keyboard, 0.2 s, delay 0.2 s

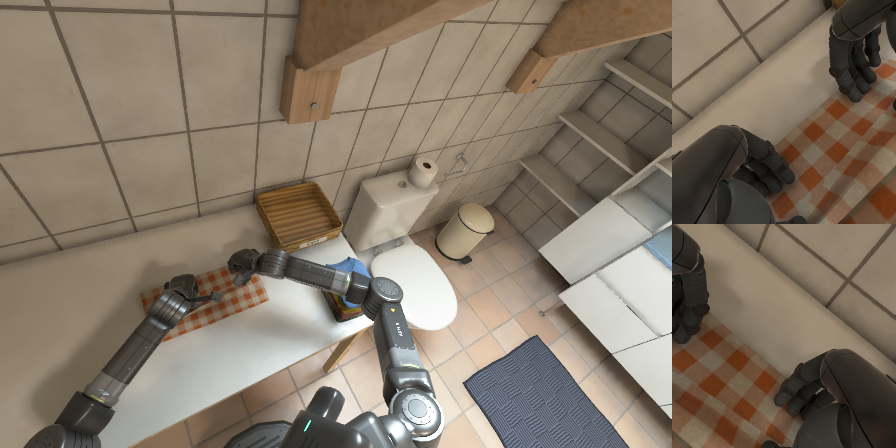R -87 976 525, -13 99 -7, -68 -3 73, 32, tips 15 23 124, 21 71 125, 4 71 125, -13 71 122, -28 73 109. L -199 975 438, 12 99 7, 29 3 -96, 30, tips 15 -24 124, 21 -69 126, 4 -69 126, -13 -70 122, -27 -71 109. Base. Camera 994, 18 76 62, 97 -23 0

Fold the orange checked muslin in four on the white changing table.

R> d2 s1 z13 thumb 0 -3 0 index 0 1 0 middle 0 1 0 ring 0 1 0 little 0 1 0 L> d1 s3 z10 thumb 0 3 0 index 0 -2 0 middle 0 -3 0 ring 0 -2 0 little 0 -2 0
